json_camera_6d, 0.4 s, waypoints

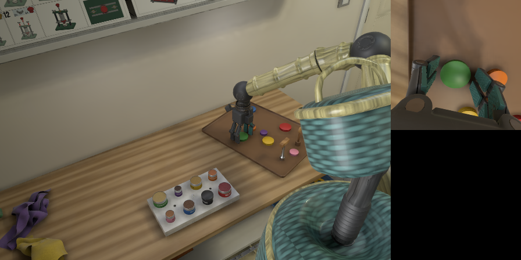R 212 21 1432, 6 78 63, 77 -44 46, 73. Camera 949, -7 -78 -63
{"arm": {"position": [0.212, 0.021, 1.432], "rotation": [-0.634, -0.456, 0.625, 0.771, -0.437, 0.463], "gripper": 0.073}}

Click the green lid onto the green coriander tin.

{"arm": {"position": [0.212, 0.021, 1.432], "rotation": [-0.628, -0.456, 0.630, 0.775, -0.434, 0.459], "gripper": 0.046}}
